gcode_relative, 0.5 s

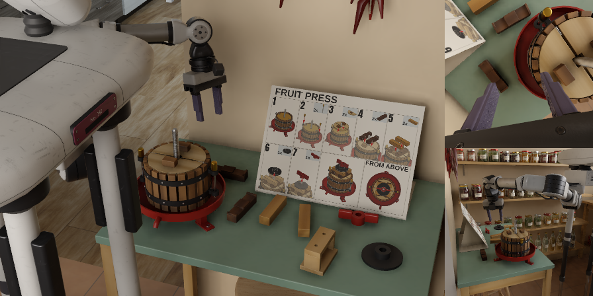R 685 -113 248, -15 -16 -98, -90 44 6, 56. Base. Camera -825 -750 1113, 80 32 -51, 36 -93 -3

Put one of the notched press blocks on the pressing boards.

G91 G1 X67.5 Y11.0 Z-112.1 A-1.3 B1.4 C19.2 S56.1
